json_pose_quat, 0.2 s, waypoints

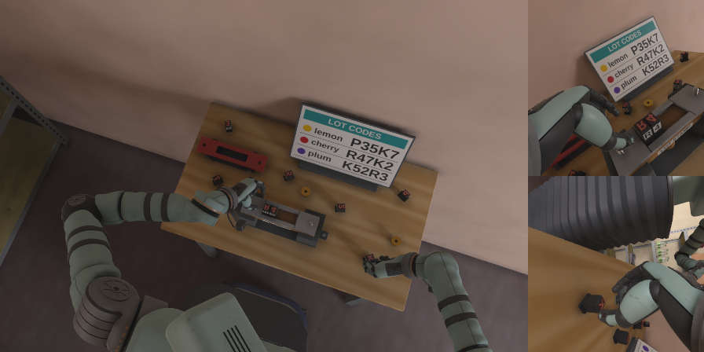R 351 -275 910, 35 31 -88, -58 81 6, 20, tips 12 17 104, 13 63 105, 5 36 63. L 398 69 988, 0 -40 -92, -99 13 -6, 21, tips 13 -16 105, 13 -63 105, 5 -36 62. Base. Camera 101 -62 2256, 27 10 -96, 32 -95 -1
{"right": {"position": [0.351, -0.275, 0.910], "rotation": [0.219, -0.291, 0.926, 0.099], "gripper": 0.020, "thumb": [0.012, 0.017, 0.104], "index": [0.013, 0.063, 0.105], "middle": [0.005, 0.036, 0.063]}, "left": {"position": [0.398, 0.069, 0.988], "rotation": [0.131, 0.641, -0.740, 0.154], "gripper": 0.021, "thumb": [0.013, -0.016, 0.105], "index": [0.013, -0.063, 0.105], "middle": [0.005, -0.036, 0.062]}, "base": [0.000, 0.000, 0.000]}

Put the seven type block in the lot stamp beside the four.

{"right": {"position": [0.350, -0.274, 0.910], "thumb": [0.012, 0.016, 0.104], "middle": [0.005, 0.036, 0.062]}, "left": {"position": [0.405, 0.094, 0.988], "rotation": [0.088, 0.611, -0.779, 0.107], "gripper": 0.020, "thumb": [0.013, -0.016, 0.104]}}
